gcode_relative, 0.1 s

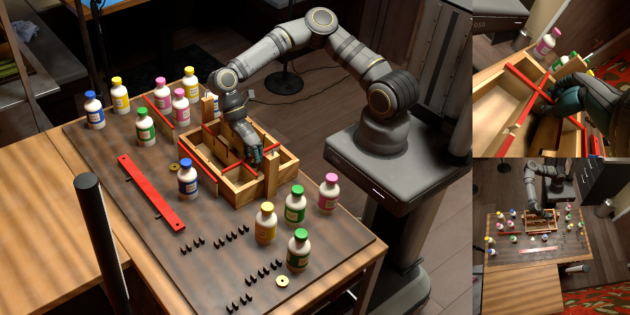R 403 -134 82, -2 4 -100, 6 100 4, 16, tips 12 25 105, 20 54 106, 5 54 105. Base. Camera 996 613 977, -43 -59 -68, -81 58 0

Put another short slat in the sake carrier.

G91 G1 X-0.1 Y-0.2 Z22.4 A0.0 B0.0 C0.0 S16.7
